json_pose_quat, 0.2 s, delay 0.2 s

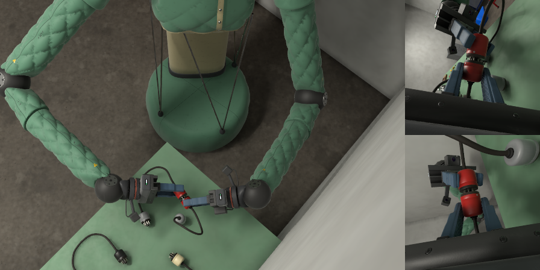R 694 -107 96, 3 97 -22, 13 -22 -97, 31. L 735 -78 96, 4 -98 -22, -14 21 -97, 30. Camera 1066 -88 1502, -37 4 -93, 5 100 2
{"right": {"position": [0.694, -0.107, 0.096], "rotation": [0.622, -0.780, -0.044, -0.053], "gripper": 0.031}, "left": {"position": [0.735, -0.078, 0.096], "rotation": [0.029, 0.064, -0.777, 0.626], "gripper": 0.030}}

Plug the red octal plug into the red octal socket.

{"right": {"position": [0.698, -0.106, 0.096], "rotation": [0.623, -0.779, -0.038, -0.056], "gripper": 0.000}, "left": {"position": [0.725, -0.085, 0.097], "rotation": [0.023, 0.054, -0.781, 0.622], "gripper": 0.000}}
